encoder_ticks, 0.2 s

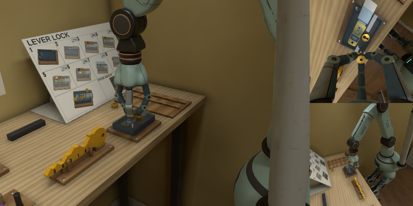R joints -19 16 120 -4 37 -169, 371 136 87, 0 0 -100, -98 -20 0, 19, tips 0 -18 146, 15 9 145, -15 8 145. Torso joints 278. Base. Camera -184 575 442, 66 -63 -42, -69 -72 0
1827,2227,3417,2002,2464,125,19,0,-18,146,15,9,145,-15,8,145,278,0,0,2048

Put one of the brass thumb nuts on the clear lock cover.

1827,2242,3418,2000,2448,126,4,0,-7,141,1,1,138,-2,1,138,278,0,0,2048
